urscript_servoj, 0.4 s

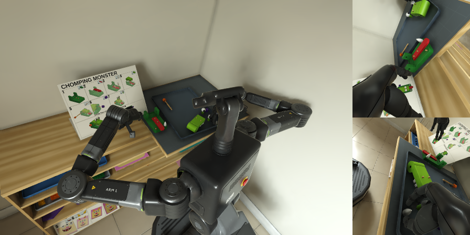R joints 88 116 -85 126 121 -58 -58, 283 -397 829, 0 0 -100, 54 84 0, 23, tips 14 28 124, 24 66 125, 6 66 125, -10 41 66, -22 39 59. L joints 89 42 -68 108 82 -61 -35, 538 71 902, 47 0 -88, 0 100 0, 96, tips 15 12 123, 24 -106 124, 6 -106 125, -10 -40 66, -21 -39 60. Torso joints 171. Base. Camera -86 457 1663, 46 -56 -69, -69 -71 12
servoj([1.5287, 2.0221, -1.4814, 2.2047, 2.1178, -1.0151, -1.0045]) # right
rq_move(194) # right
set_thumb([0.014, 0.028, 0.124]) # right
set_index([0.024, 0.066, 0.125]) # right
set_middle([0.006, 0.066, 0.125]) # right
set_ring([-0.010, 0.041, 0.066]) # right
set_little([-0.022, 0.039, 0.059]) # right
servoj([1.5578, 0.7334, -1.1861, 1.8872, 1.4250, -1.0710, -0.6068]) # left
rq_move(0) # left
set_thumb([0.015, 0.012, 0.123]) # left
set_index([0.024, -0.106, 0.124]) # left
set_middle([0.006, -0.106, 0.125]) # left
set_ring([-0.010, -0.040, 0.066]) # left
set_little([-0.021, -0.039, 0.060]) # left
set_torso([0.171])
set_base([0.000, 0.000, 0.0000])

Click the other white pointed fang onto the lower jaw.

rq_move(222) # right
set_thumb([0.015, 0.032, 0.125]) # right
set_index([0.024, 0.060, 0.125]) # right
set_middle([0.006, 0.058, 0.125]) # right
set_little([-0.021, 0.039, 0.060]) # right
set_index([0.024, -0.105, 0.125]) # left
set_base([0.000, 0.000, 0.0003])
